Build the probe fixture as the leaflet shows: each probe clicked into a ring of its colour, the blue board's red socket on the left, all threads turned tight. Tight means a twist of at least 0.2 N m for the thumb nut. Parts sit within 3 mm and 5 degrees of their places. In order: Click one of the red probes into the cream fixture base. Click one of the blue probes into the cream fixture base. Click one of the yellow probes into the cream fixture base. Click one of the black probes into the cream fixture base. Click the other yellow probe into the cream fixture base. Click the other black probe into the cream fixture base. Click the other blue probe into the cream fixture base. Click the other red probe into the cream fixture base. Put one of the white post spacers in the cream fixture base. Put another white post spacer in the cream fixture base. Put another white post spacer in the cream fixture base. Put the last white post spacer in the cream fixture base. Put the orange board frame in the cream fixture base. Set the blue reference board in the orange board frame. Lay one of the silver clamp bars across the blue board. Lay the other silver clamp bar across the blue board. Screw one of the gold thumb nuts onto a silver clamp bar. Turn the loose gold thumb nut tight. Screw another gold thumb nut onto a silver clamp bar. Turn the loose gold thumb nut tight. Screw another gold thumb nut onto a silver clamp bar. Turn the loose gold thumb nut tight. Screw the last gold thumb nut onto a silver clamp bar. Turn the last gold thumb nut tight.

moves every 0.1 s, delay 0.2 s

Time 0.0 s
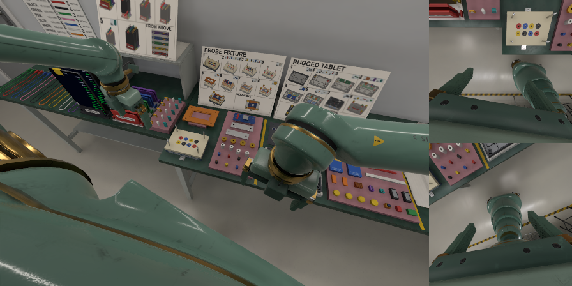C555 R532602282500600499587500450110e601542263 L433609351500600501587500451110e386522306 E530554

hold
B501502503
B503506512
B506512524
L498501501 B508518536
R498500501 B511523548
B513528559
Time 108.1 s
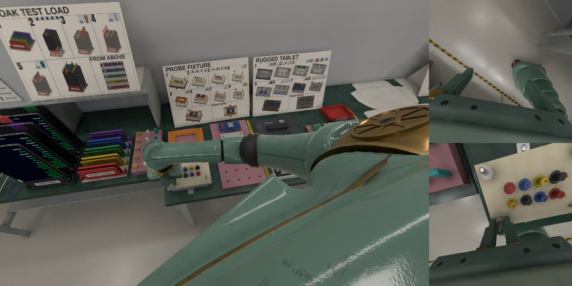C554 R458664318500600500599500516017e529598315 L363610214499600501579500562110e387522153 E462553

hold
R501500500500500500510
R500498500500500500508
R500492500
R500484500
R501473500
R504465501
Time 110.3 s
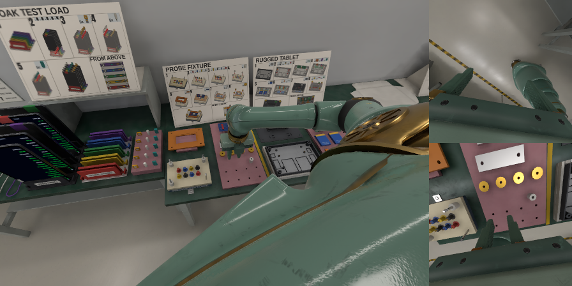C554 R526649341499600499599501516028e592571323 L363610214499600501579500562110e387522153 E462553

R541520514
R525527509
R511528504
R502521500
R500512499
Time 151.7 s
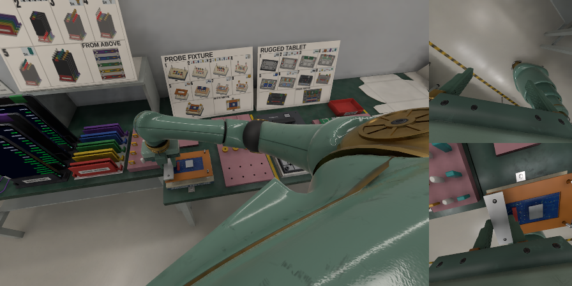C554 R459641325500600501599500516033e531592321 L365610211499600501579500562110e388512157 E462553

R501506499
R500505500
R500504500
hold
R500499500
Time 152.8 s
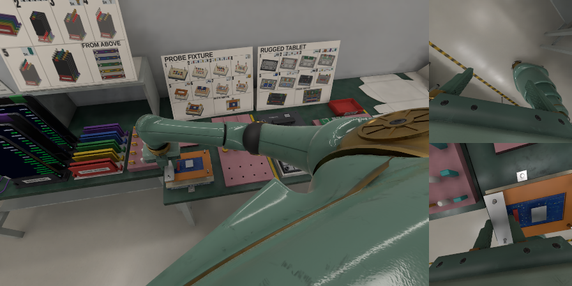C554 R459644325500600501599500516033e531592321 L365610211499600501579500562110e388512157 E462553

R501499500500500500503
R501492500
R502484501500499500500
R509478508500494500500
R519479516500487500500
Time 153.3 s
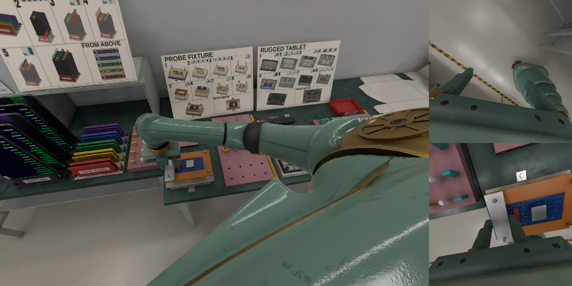C554 R459641326500600501599500516036e531591322 L365610211499600501579500562110e388512157 E462553

R530485526500480500500
R540494533500476499503
R544499537499474499500
R545500537499474500500e539495505
R545500538500473500500e538495502
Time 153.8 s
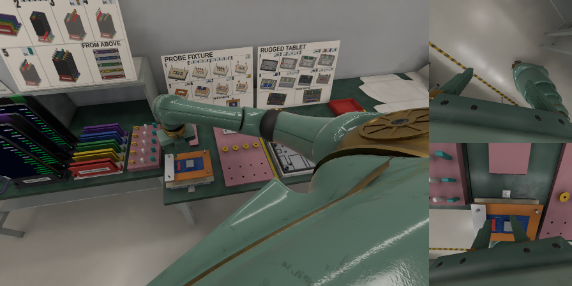C554 R475635339500600501587500549039e546587328 L365610211499600501579500562110e388512157 E462553

R545500537500473499503e534493502
R545499537500474499500e532491502
R545500537500474499500
R544500537500473500500
R545500538500473500503
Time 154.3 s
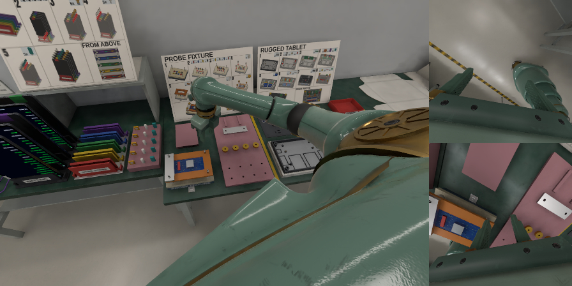C554 R498635358500600500555500584042e564583329 L365610211499600501579500562110e388512157 E462553

R545499538501473500500
R544501537501473499500
R539512532501474499500
R532524526500474500500
R519532515500477500500
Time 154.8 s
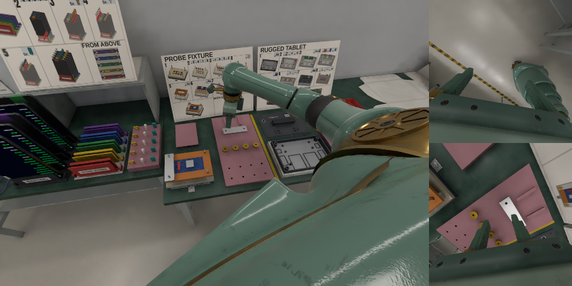C554 R520637378500600499510501599045e573578329 L365610211499600501579500562110e388512157 E462553

R507531506501482500500
R500523500501490499500
R499513499
R499505499
hold
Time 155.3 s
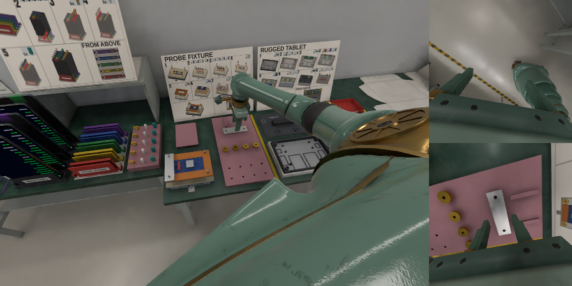C554 R525650382501600499484501599045e571582328 L365610211499600501579500562110e388512157 E462553

hold
R500500500
hold
R500503500
R500507499
R501511499
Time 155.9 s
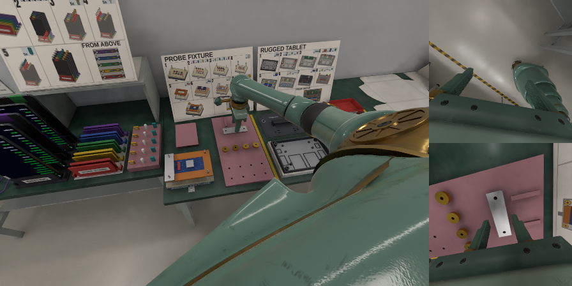C554 R525650382501600499484501599045e570583327 L365610211499600501579500562110e388512157 E462553

R501512499
R500510500501500501500
R500507500
R500504500
R500502500
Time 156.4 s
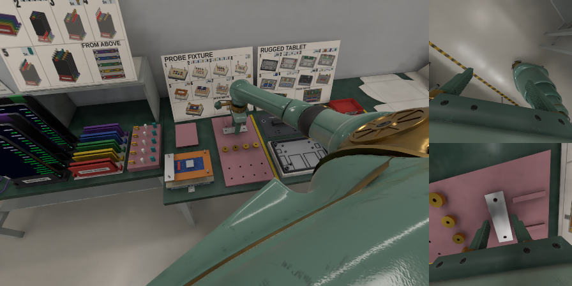C554 R525656381500600500484500599045e569584326 L365610211499600501579500562110e388512157 E462553

R500501500
hold
hold
R500500500500500500460
R500500500500500500460
R500499500500500500460
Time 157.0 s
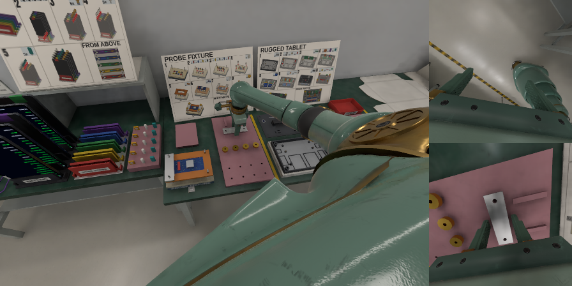C554 R525657381500600500484500599045e569585326 L365610211499600501579500562110e388512157 E462553

R500499500500500500490
R500499500500500500490
R500499500500500500490
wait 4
R500492499500507500500
R500483499500516500500
R500472499500523500500
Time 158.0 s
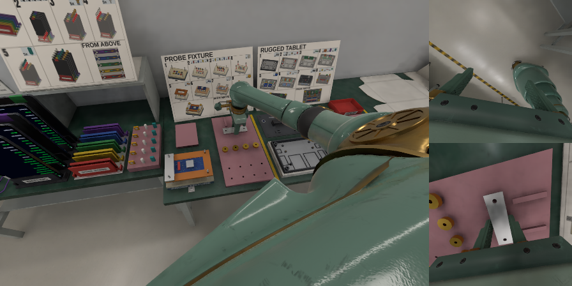C554 R525657381500600500485500599033e569585326 L365610211499600501579500562110e388512157 E462553

R499464496500527500500
R492459486499529500500
R484461474499530500500
R477472463499530500500e508496499
R472483456499530501500
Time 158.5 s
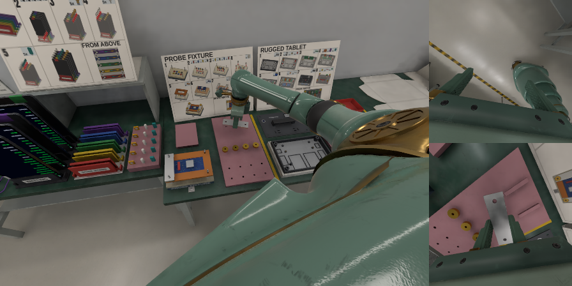C554 R523640378500600501530499595033e576579328 L365609211499600501579500562110e388512157 E462553

R470493453499530501500
R470498452499530500500
R470500451499530500500
R470500452499530500500
R470500453499530501500e482511499
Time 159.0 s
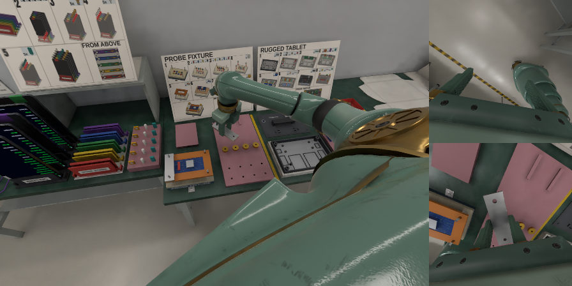C554 R509634355500600501575499566033e575580327 L365610211499600501579500562110e388512157 E462553

R471500454499529501500e479513498
R476503462499525500500
R483506473500520500500
R491508486500512500500
R497508494
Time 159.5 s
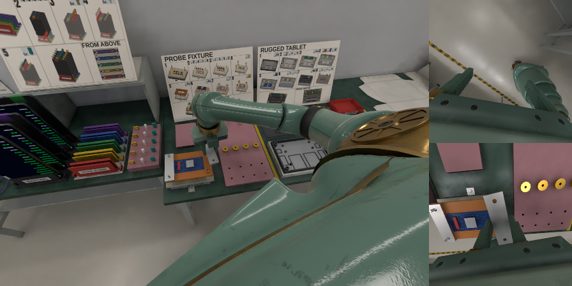C554 R495635333501600501597499523033e566586327 L365610211499600501579500562110e388512157 E462553

R500505499
hold
hold
hold
hold
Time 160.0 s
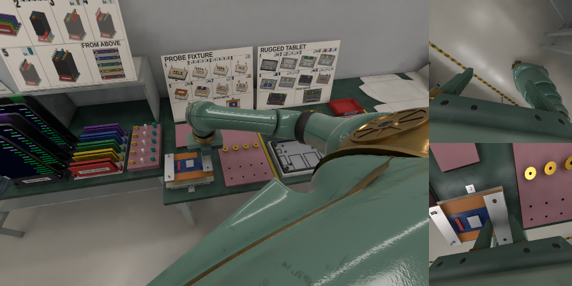C554 R493637331501600501599499516033e565587326 L365609211499600501579500562110e388512157 E462553

R500500500
R500502500
R500504499
R500505499500500501500
R500506500
R501506500
R500505500
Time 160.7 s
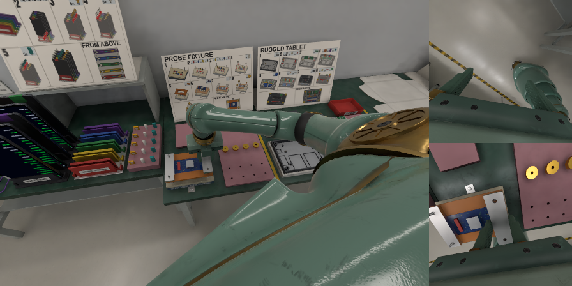C554 R493640331500600500599500516033e565588325 L365609211499600501579500562110e388512157 E462553

R500505500
R500505500
R501505500
R501505499
R500506499
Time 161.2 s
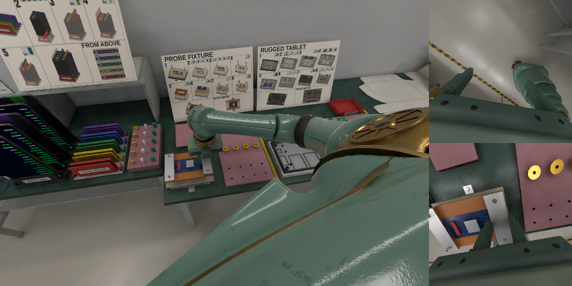C554 R493643331500600500599500516033e565589323 L365609211499600501579500562110e388512157 E462553

R500506500
hold
R500499500
hold
hold
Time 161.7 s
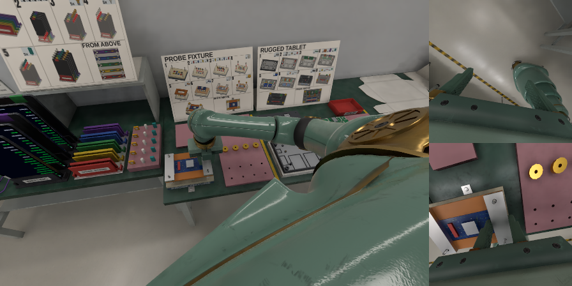C554 R493644331500600500599500516033e565590323 L365610211499600501579500562110e388512157 E462553

hold
hold
hold
R500500500500500500510
R500499500500500500507
R500496500
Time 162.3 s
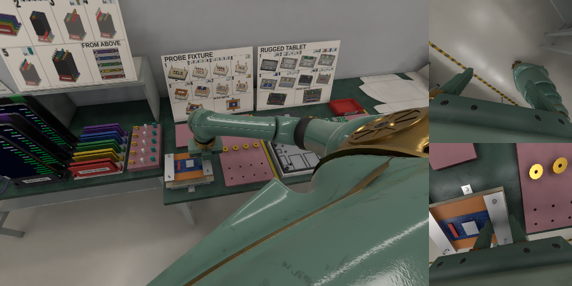C554 R493644331500600500599500516033e565590323 L365609211499600501579500562110e388512157 E462553

R501492500500498500500
R501487500500490500500
R501483501500480500500
R505482506500470500500
R510484511500464500500
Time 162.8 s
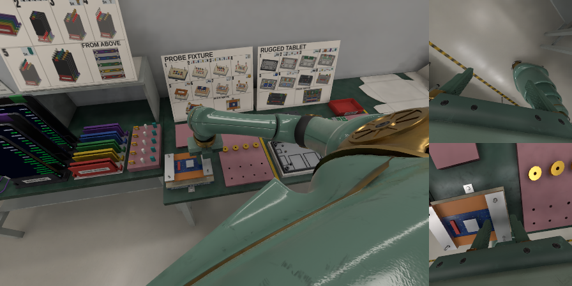C554 R493640331500600500597500525040e565588325 L365609211499600501579500562110e388512157 E462553

R515490516500460499500e512492503
R517495519500460499500e513495500
R518499520500459499500
R518500520500459500500
R518500519500459500500
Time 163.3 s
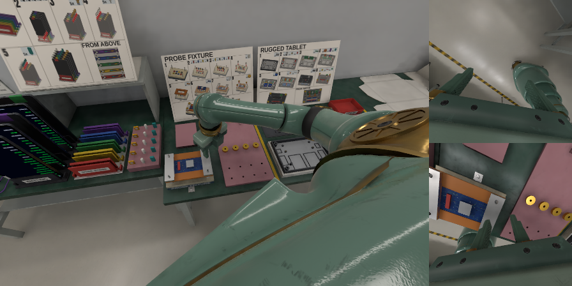C554 R500635338500600500560500580040e572583326 L365609211499600501579500562110e388512157 E462553

R518500520500459500500
R518502519500459500500
R517506519500459500500e508500495
R514512516501459500500
R510519511501459500500
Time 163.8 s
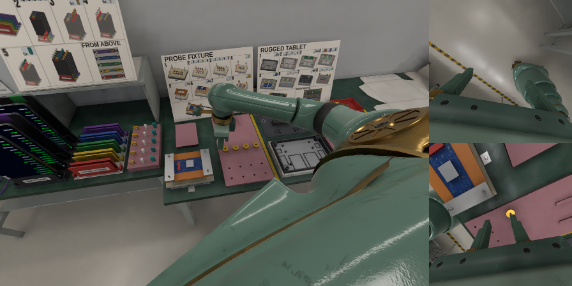C554 R509636348500600499491501600040e578581325 L365609211499600501579500562110e388512157 E462553

R506523506501459499500
R503524503500460499500
R501521501500465500500
R500516500501473501500
R500510499501485500500
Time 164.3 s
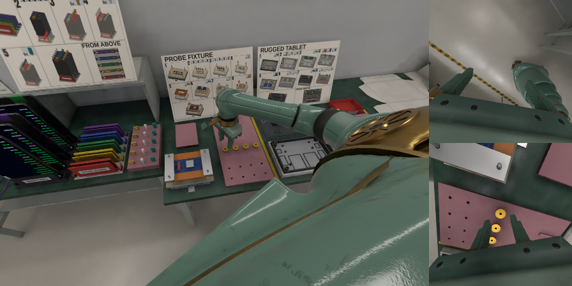C554 R512646353501600499427501569040e577585323 L365610211499600501579500562110e388512157 E462553

R500506499500494500500
R500502500
hold
hold
R501503500
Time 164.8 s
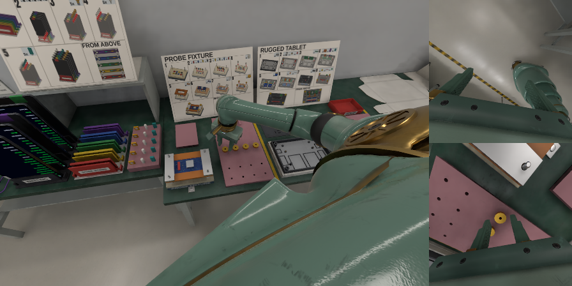C554 R512651353500600499415501553040e576586322 L365610211499600501579500562110e388512157 E462553

R501507500
R500510499
R500511499
R500509500501500500500
R500506500
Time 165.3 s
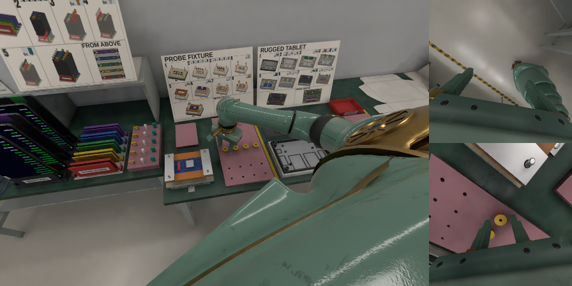C554 R512654353500600499415501553040e576588321 L365610211499600501579500562110e388512157 E462553

R501504500
hold
R500501500
hold
R500500500500500500460
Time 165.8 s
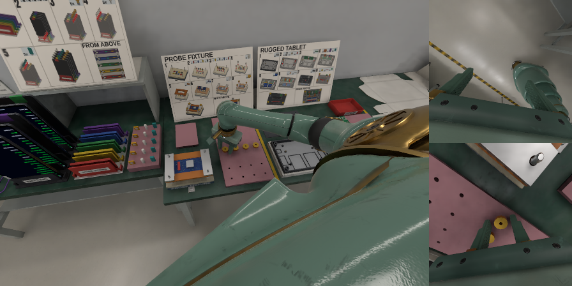C554 R512656353500600500415500553040e575588320 L365610211499600501579500562110e388512157 E462553

hold
hold
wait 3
R500495500
R500491500500499500500
R500485500500490500500e503497502
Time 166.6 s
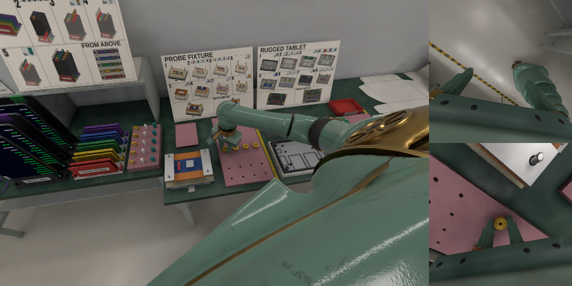C554 R512656353500600500415500553026e576588320 L365610211499600501579500562110e388512157 E462553

R500481500500478500500
R500477499500467500500
R499474499500460500500
R497473498500456500500
R494473496499455500500
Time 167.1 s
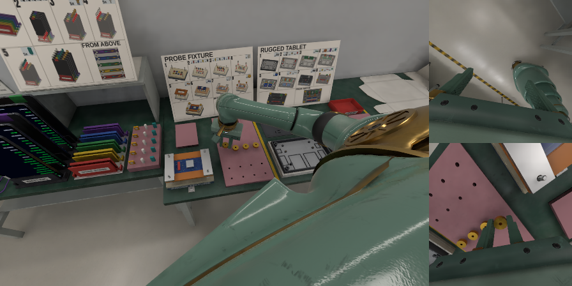C554 R512646353500600500401500512026e578584323 L365609211499600501579500562110e388512157 E462553

R490476494499455499500
R485480492500456500500e489499506
R480486490500456500500e485505504
R478491488500455500500e481507503
R477495487500455500500e480508502
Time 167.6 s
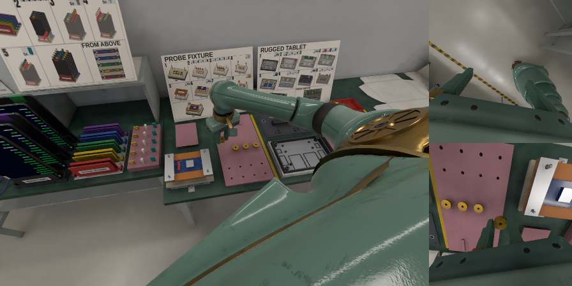C554 R506634349500600500423500436026e574581327 L365609211499600501579500562110e388512157 E462553

R476498488500456500500
R476501487500456500500
R477502489500457500500
R484506491500462500500
R491509495500471500500
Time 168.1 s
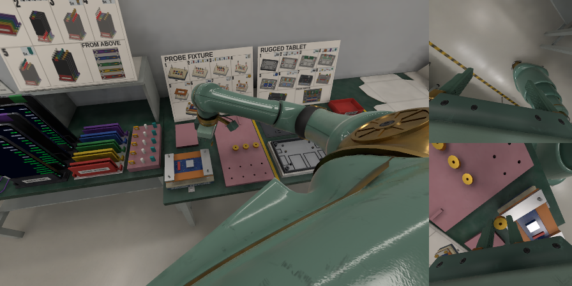C554 R494634343501600500492500400026e564586327 L365609211499600501579500562110e388512157 E462553

R497509497500483501500
R499505499
R501502500
hold
hold
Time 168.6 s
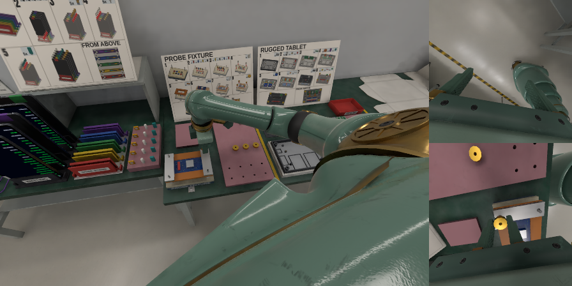C554 R491637342500600500520500402026e561588326 L365609211499600501579500562110e388512157 E462553

hold
R500500500
R500501500500500499500
R500502500
R500503500
R500505500
R500506500e499506495
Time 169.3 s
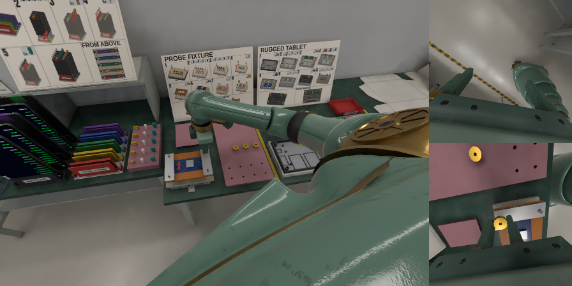C554 R491638342501600500520500402026e561588326 L365609211499600501579500562110e388512157 E462553

R500506500
R500505500
R501504499
R501502499
R500499500
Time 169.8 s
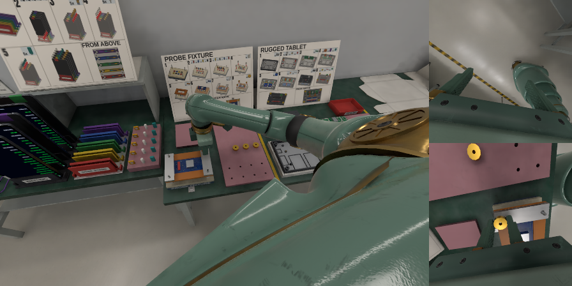C554 R491641342501600500520500402026e561590324 L365609211499600501579500562110e388512157 E462553

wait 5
R501499499500523500500
R501500499500547500500
R501500499501559500500e500501499
R501499499501560500500
R500499499501559500500
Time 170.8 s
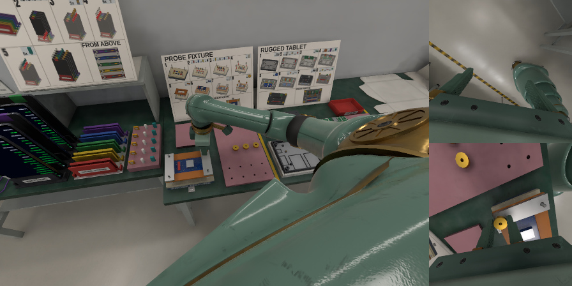C554 R491641342501600500478500403026e561590324 L365609211499600501579500562110e388512156 E462553

R500500499500559500500
R501500499500559500500e500502499
R501500499501559500500
R501500499501559500500
R501499499500559500500e499500499
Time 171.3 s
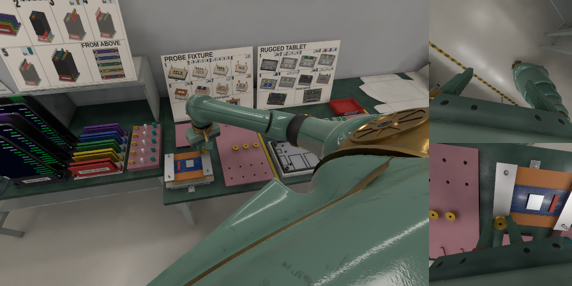C554 R491641342501600500404501472026e561590324 L366609211499600501579500562110e388512157 E462553

R501500499500560500500
R500500499500559500500
R500500499500559500500
R501500499500559501500e500502499
R501500499500559501500
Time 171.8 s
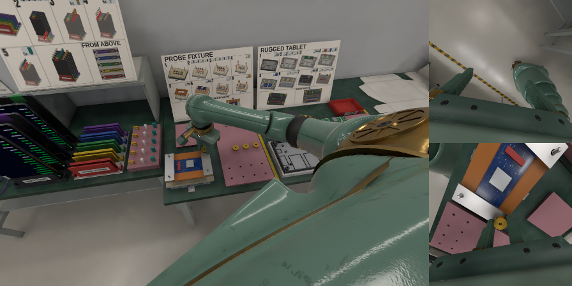C554 R491641342501600500429501570026e561590324 L365609211499600501579500562110e388512157 E462553

R501499499500560500500
R501500499500559500500e499501499
R500500499501559500500
R500500499501560500500
R501500499500559500500
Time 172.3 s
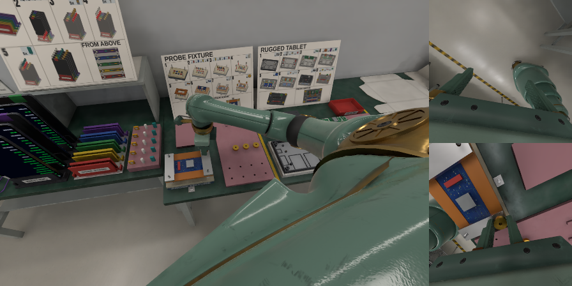C554 R491641342500600500527500596026e561590324 L366609211499600501579500562110e388512156 E462553

R501499500500558500500e500501498
R501499500500559500500
R501499499500559500500
R501499499500560500500
R500499499500559500500e500502499
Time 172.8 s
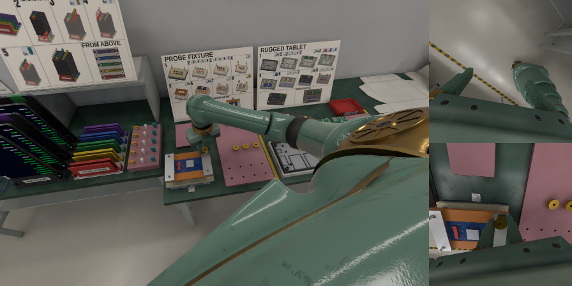C554 R491641342501600500597499523026e561591324 L365610211499600501579500562110e388512157 E462553

R501499499501557500500
R501499500501542500500
R501500500500525500510
R501500500500511500508
hold
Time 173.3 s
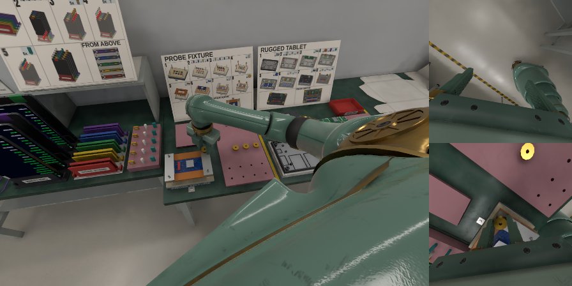C554 R491641342501600500579499438026e561591323 L366609211499600501579500562110e388512157 E462553

R500499500
hold
hold
hold
R500500500500477500500
R500500500500454500500e500501499
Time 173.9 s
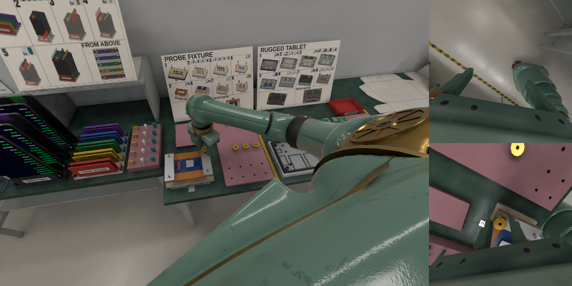C554 R491641342501600500575499434034e561591324 L365609211499600501579500562110e388512157 E462553

R500499500500443500500
R500499499500443500500
R500499500500442500500e500500500
R500500500499442500500
R500500500499442500500
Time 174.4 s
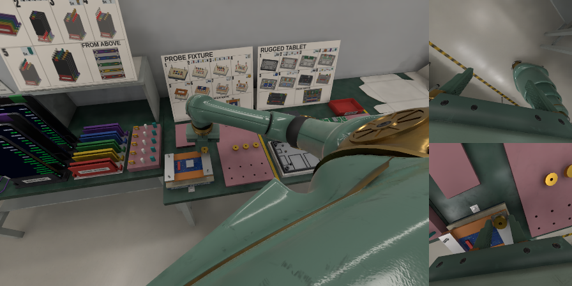C554 R491641342500600500598499521034e561590324 L365609211499600501579500562110e388512157 E462553

R501500500500442500500e500500500
R501500499500442500500
R500500499500442500500
R500499500500442500500e499500500
R500500500500442499500
